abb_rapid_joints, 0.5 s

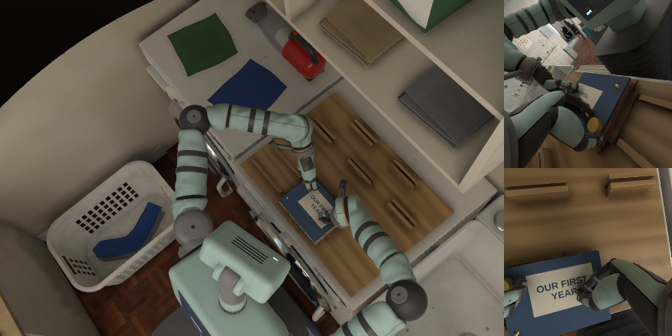R joints 120 37 -99 100 -78 66 -63, 424 90 911, -41 67 -62, 32 -53 -79, 0, tips 13 32 103, 18 41 105, 4 36 103. L joints 98 78 -86 105 156 -76 -52, 463 208 913, 0 0 -100, 31 95 0, 29, tips 12 -19 104, 19 -62 106, 4 -59 105. Torso joints 168. Base. Camera 144 -268 2485, 13 36 -92, 78 -61 -13
T_ROB_R: MoveAbsJ [120.1,36.7,-98.8,99.9,-78.1,66.1,-63.2], vmax, fine, tool0;
T_ROB_R: g_MoveTo 0.0;
T_ROB_R: Set_thumb [13.2,32.5,103.3];
T_ROB_R: Set_index [18.0,40.6,105.0];
T_ROB_R: Set_middle [3.9,36.1,102.8];
T_ROB_L: MoveAbsJ [97.6,78.1,-85.9,104.8,155.8,-75.8,-52.2], vmax, fine, tool0;
T_ROB_L: g_MoveTo 28.7;
T_ROB_L: Set_thumb [12.4,-18.9,103.7];
T_ROB_L: Set_index [19.3,-61.8,105.6];
T_ROB_L: Set_middle [4.4,-58.7,104.8];
Set_torso [167.8];
Set_base [0.0,0.0,0.0];

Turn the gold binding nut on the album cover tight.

T_ROB_R: MoveAbsJ [119.6,36.7,-98.7,99.9,-78.1,65.6,-63.3], vmax, fine, tool0;
T_ROB_R: Set_thumb [13.2,35.9,102.0];
T_ROB_R: Set_index [17.0,38.8,104.3];
T_ROB_R: Set_middle [2.8,41.0,104.6];
T_ROB_L: MoveAbsJ [104.3,89.4,-95.0,124.9,112.0,-43.0,6.3], vmax, fine, tool0;
T_ROB_L: g_MoveTo 30.3;
T_ROB_L: Set_thumb [12.4,-17.9,104.7];
T_ROB_L: Set_index [20.3,-60.8,105.6];
T_ROB_L: Set_middle [5.4,-60.7,105.8];
